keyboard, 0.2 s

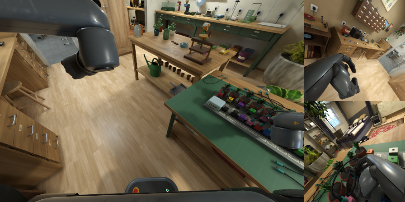R 674 458 273, 37 42 83, 85 21 -49, 0, tips 14 36 106, 25 55 109, 6 45 63, -14 43 56. L -253 184 372, -21 40 89, 90 -28 33, 5, tips 17 -31 108, 25 -61 109, 6 -44 75, -13 -40 66. Base. Head -1 47. Camera 528, 0 74 68, 100 -1 0

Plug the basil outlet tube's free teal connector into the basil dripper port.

R> d1 s1 L> d1 w1 x1
